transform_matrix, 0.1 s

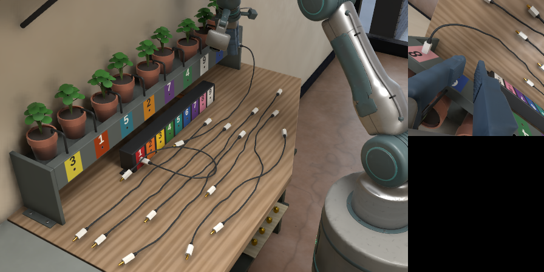R 621 -326 173, 0 -24 -97, -28 93 -23, 20. Base. Camera -8 1009 886, 39 -71 -58, -87 -49 1
matrix: -0.960 -0.279 -0.002 0.621 -0.270 0.932 -0.243 -0.326 0.070 -0.232 -0.970 0.173; gripper: 0.020
base: 0.000 0.000 0.000

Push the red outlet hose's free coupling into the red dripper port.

matrix: -0.911 -0.411 0.009 0.618 -0.400 0.881 -0.254 -0.261 0.096 -0.235 -0.967 0.168
